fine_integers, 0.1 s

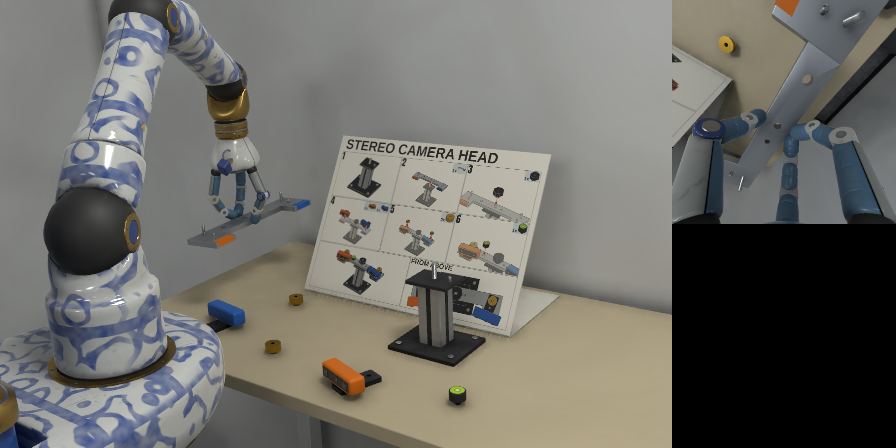R 553 240 145, 1 0 -100, -5 100 0, 26, tips 0 -31 146, 6 14 141, -7 14 141. Base. Camera -533 -855 603, 74 60 -30, 61 -79 -7
55295,23967,14516,-749,31302,-49,2570,0,-3116,14628,641,1418,14077,-700,1420,14083,0,0,0

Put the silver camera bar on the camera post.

53534,21412,18438,-690,31376,-63,1057,0,-421,13505,-237,-131,13176,180,-131,13186,5,1,0
